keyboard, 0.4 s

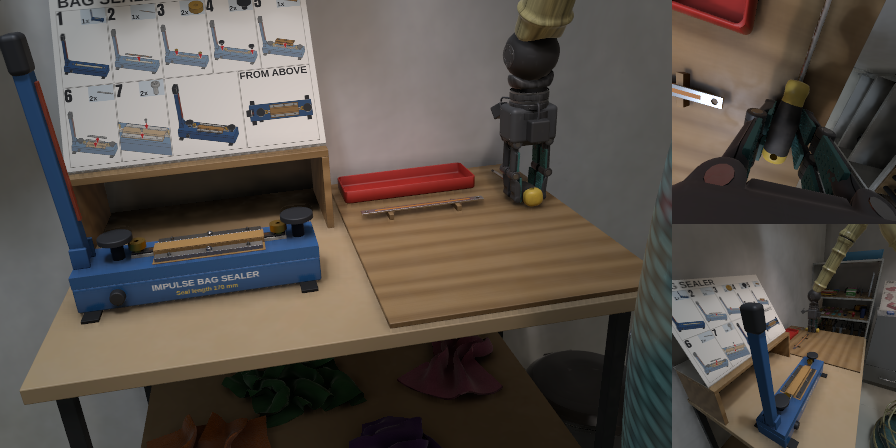R 304 403 1042, 0 100 0, 99 0 16, 32. Base. Camera 435, -3 40 92, 100 7 0

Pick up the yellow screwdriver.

> r14 k1 e1 x32
